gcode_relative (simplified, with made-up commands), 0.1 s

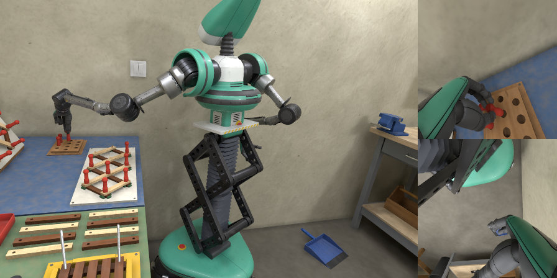R -55 -261 -18, -94 -18 -28, 29 -4 -95, 96, tips 15 -12 123, 21 106 124, 4 106 125, -13 107 122, -28 104 102. L 560 528 86, 1 0 -100, -97 25 -1, 12, tips 15 -34 125, 24 -61 125, 6 -61 126, -10 -40 59, -21 -39 54. Base. Camera -808 957 557, 64 -69 -34, -71 -70 9

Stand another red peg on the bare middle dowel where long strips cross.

T2 G91 G1 X-0.1 Y0.0 Z6.4 A0.0 B0.0 C0.0 S0.0
T2 M100 (ring) 0.0 -0.9 -1.2
T2 M100 (little) -0.3 -0.8 -1.0
